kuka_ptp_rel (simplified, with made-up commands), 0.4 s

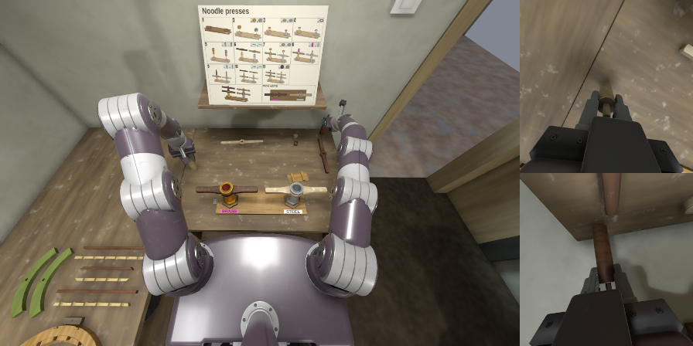R joints 18 82 -1 37 53 20 116, 783 -366 97, 78 2 -62, -3 100 0, 29. L joints 17 51 -8 100 0 26 0, 525 333 95, 16 5 -99, 31 -95 0, 29. Torso joints 659. Base. Head 0 57. Camera 14 0 761, 54 0 -84, 0 -100 0

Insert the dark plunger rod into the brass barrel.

R: PTP_REL {A1 0.51, A2 -26.75, A3 25.35, A4 10.54, A5 25.86, A6 1.37, A7 -31.26}
R: GRIP(19.2)
L: PTP_REL {A1 -0.02, A2 -0.07, A3 0.00, A4 0.07, A5 0.00, A6 -0.02, A7 0.01}
L: GRIP(19.1)
